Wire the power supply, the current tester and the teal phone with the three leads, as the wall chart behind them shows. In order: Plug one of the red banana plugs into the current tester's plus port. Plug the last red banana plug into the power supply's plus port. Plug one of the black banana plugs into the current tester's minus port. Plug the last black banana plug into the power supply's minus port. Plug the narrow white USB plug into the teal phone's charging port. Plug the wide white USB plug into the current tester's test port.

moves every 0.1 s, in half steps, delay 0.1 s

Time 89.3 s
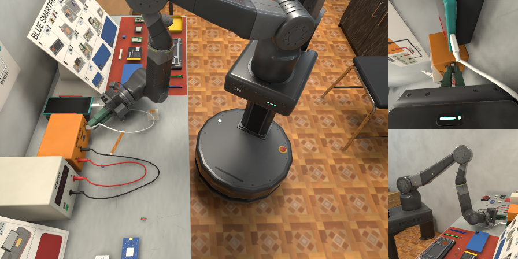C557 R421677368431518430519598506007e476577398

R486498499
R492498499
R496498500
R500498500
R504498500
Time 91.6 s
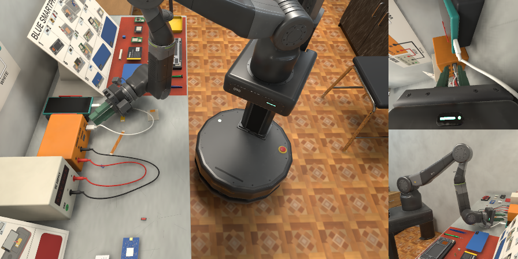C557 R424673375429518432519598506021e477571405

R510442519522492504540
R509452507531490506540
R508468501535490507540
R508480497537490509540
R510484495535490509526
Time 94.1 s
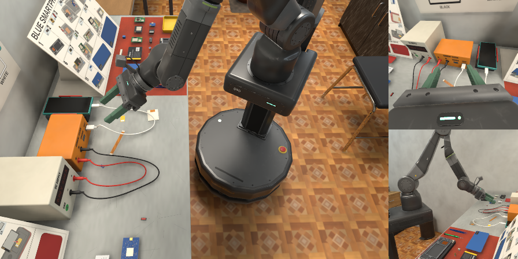C557 R441651363421553468463501593066e518532383

R522490476
R515492485
R507496491
R504498498
hold
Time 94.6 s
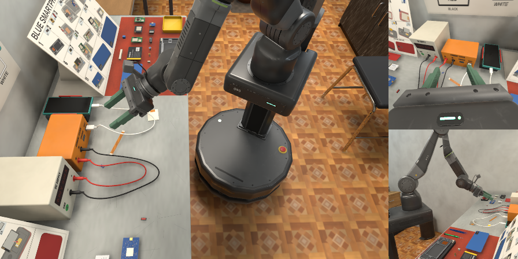C557 R445650358421553469463500593066e522530382

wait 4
R500498502
R498498504
hold
hold
hold
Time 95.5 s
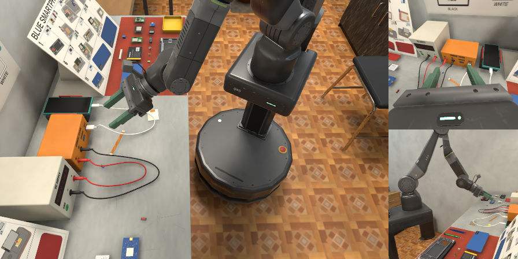C557 R444650359421553469463500593066e521530382

hold
hold
hold
hold
hold
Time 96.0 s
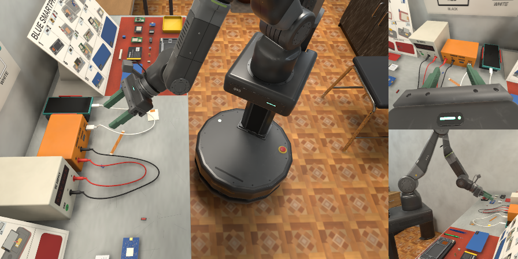C557 R445650358421553469463500593066e521530382

hold
hold
hold
hold
hold
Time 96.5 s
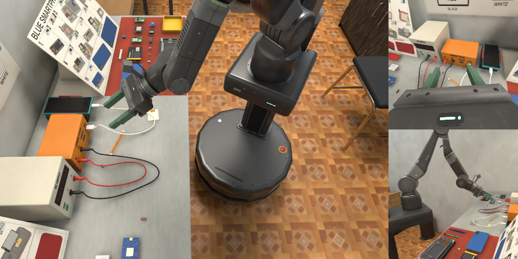C557 R445650358421553469463500593066e521530382

done
